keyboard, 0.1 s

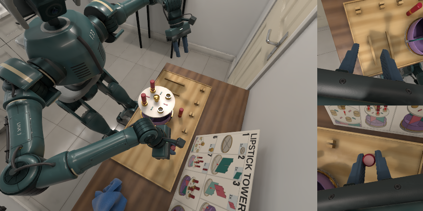R 55 592 142, 46 89 -4, -8 -1 -100, 20. L 115 489 588, 28 88 -38, -80 0 -60, 42. Base. Camera 701, 0 86 50, 100 0 0

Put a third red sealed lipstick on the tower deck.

R> a5 r16 w16 x20
